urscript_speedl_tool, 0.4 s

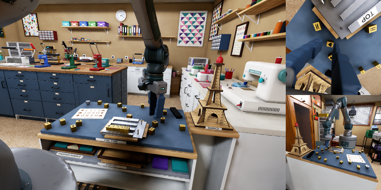R 54 263 588, 0 100 0, -41 0 91, 30. Base. Camera 340, 1 30 96, 100 -3 0

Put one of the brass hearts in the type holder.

speedl(in_tool([-0.029, 0.005, 0.027, -0.01, 0.01, -0.15]), a=5)
rq_move(171)
set_base([0.000, 0.000, 0.000])
